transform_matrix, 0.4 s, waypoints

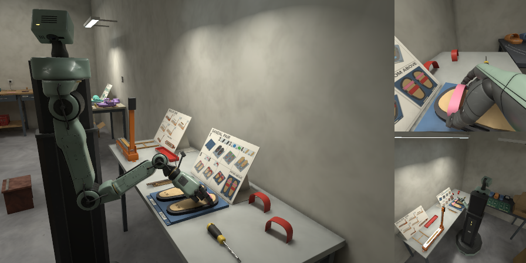R 300 514 47, 0 66 -75, 100 0 -1, 63, tips 19 0 149, 19 111 150, 8 54 76, -13 51 67. Base. Camera 1203 -54 644, -84 48 -26, 50 87 1
matrix: 0.008 1.000 -0.004 0.300 0.753 -0.003 0.658 0.514 0.658 -0.009 -0.753 0.047; gripper: 0.063; thumb: 0.019 0.000 0.149; index: 0.019 0.111 0.150; middle: 0.008 0.054 0.076; ring: -0.013 0.051 0.067
base: 0.000 0.000 0.000

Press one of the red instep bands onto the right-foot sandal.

matrix: 0.010 1.000 -0.006 0.300 0.753 -0.004 0.658 0.514 0.657 -0.011 -0.753 0.047; gripper: 0.069; thumb: 0.020 -0.004 0.149; index: 0.020 0.116 0.150; middle: 0.008 0.052 0.085; ring: -0.013 0.048 0.075
